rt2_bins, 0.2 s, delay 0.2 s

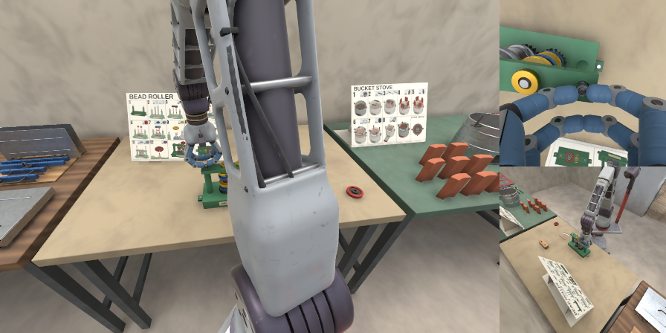R 704 -234 145, 0 0 -100, 60 80 0, 7, tips 18 -12 131, 18 12 131, -18 6 129, -18 -5 129. Head -56 37. Camera 283 118 530, 45 -66 -60, -82 -57 0

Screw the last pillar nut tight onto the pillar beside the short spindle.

0 122 127 128 127 127 40 255 127 129 127 128 127 127 128 127 128 128 129 128 128 128
